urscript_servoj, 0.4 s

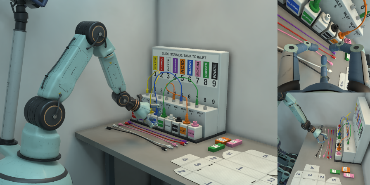R joints -7 22 123 24 -33 60, 574 22 105, 81 -11 -57, 3 -97 23, 32, tips 0 -24 132, 20 12 132, -21 12 133. Torso joints 150. Base. Camera -595 -1218 610, 63 75 -21, 76 -65 0
servoj([-0.1224, 0.3794, 2.1487, 0.4165, -0.5763, 1.0529])
rq_move(198)
set_thumb([0.000, -0.024, 0.132])
set_index([0.020, 0.012, 0.132])
set_middle([-0.021, 0.012, 0.133])
set_torso([0.150])
set_base([0.000, 0.000, 0.0000])

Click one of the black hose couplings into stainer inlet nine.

servoj([0.0499, 0.3232, 2.1297, 0.3244, -0.1917, 0.9795])
set_base([0.000, 0.000, 0.0001])
